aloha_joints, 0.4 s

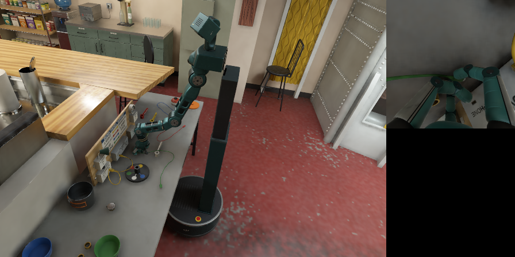R joints -14 15 60 1 -90 3, 467 92 -3, 41 8 -91, 89 17 42, 24, tips 0 30 106, 13 8 136, -14 8 136. Torso joints 774. Base. Camera -126 1289 1269, 12 -78 -61, -97 -21 8
[-0.237, 0.264, 1.039, 0.014, -1.571, 0.048, 0.16, 0.000, 0.030, 0.106, 0.013, 0.008, 0.136, -0.014, 0.008, 0.136, 0.774, 0.000, 0.000, 0.000]

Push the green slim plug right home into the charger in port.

[-0.237, 0.241, 1.130, 0.015, -1.650, 0.050, 0.06, 0.000, 0.029, 0.103, 0.005, 0.003, 0.131, -0.005, 0.003, 0.130, 0.756, 0.000, 0.000, 0.000]
